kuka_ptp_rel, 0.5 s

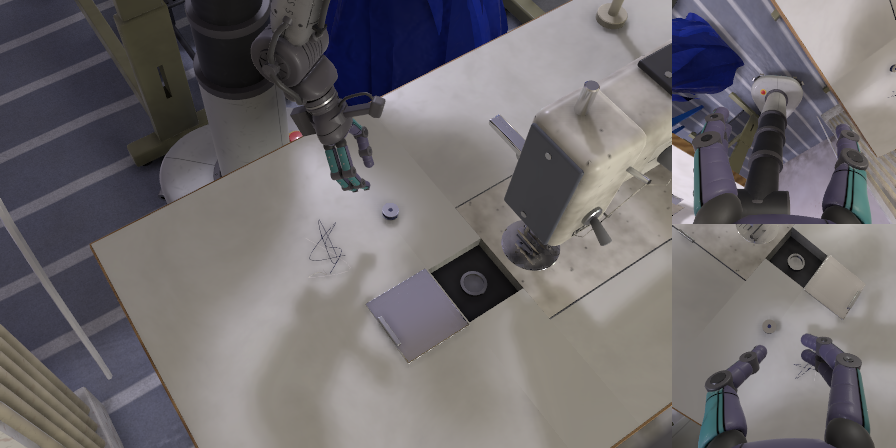R joints 115 26 -19 122 -15 44 78, 284 -350 87, 50 -21 -84, -9 -98 19, 28, tips 0 -20 96, 8 19 97, -8 19 97. L joints 115 5 77 98 113 77 -2, 274 -37 268, 0 0 -100, 0 -100 0, 83, tips 0 50 96, 8 -49 97, -8 -49 97. Torso joints 363. Camera 357 -811 760, -11 49 -86, 98 22 0

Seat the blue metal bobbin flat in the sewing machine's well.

R: PTP_REL {A1 -10.45, A2 -1.67, A3 7.79, A4 -10.80, A5 6.58, A6 -1.19, A7 4.71}
R: GRIP(28.2)
L: PTP_REL {A1 -0.05, A2 0.01, A3 -0.05, A4 0.06, A5 -0.06, A6 -0.07, A7 0.03}
